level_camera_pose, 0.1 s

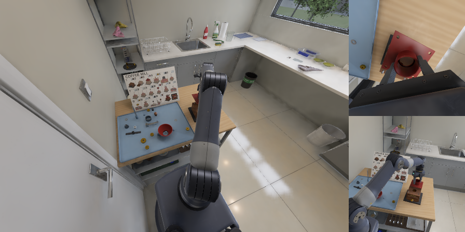R 213 598 714, 1 100 -1, 54 0 84, 58. Base. Camera 748, 0 77 64, 100 0 0
R553649429501600499554500584058 B500500500

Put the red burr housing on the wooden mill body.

R553650426501600499554500584045
